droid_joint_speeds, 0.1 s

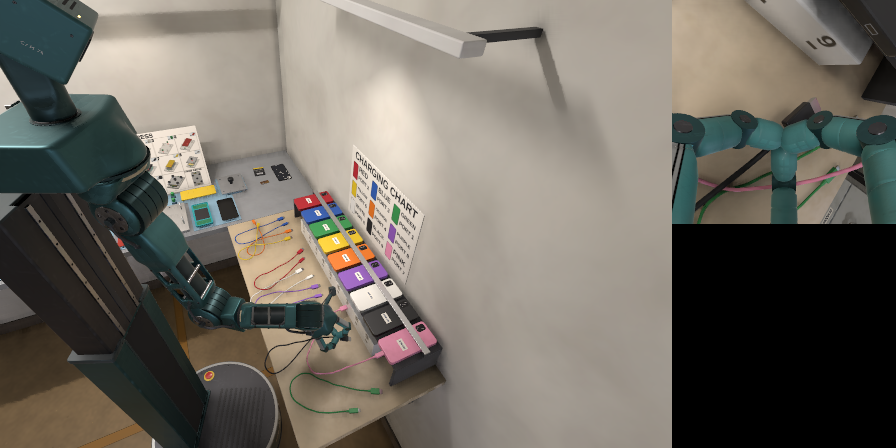R joints 12 9 97 36 -105 49, 505 -12 98, 49 0 -87, 43 -87 24, 0, tips 0 -9 137, 5 3 135, -8 5 137. Torso joints 822. Base. Camera 445 -524 1016, 5 74 -67, 100 -4 3

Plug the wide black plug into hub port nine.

[0.18, 0.18, -0.75, 0.00, 0.15, -1.12, 1.00, 0.000, 0.010, -0.010, -0.020, -0.010, -0.020, 0.020, -0.010, -0.010, 0.000, 0.000, 0.000, 0.00]
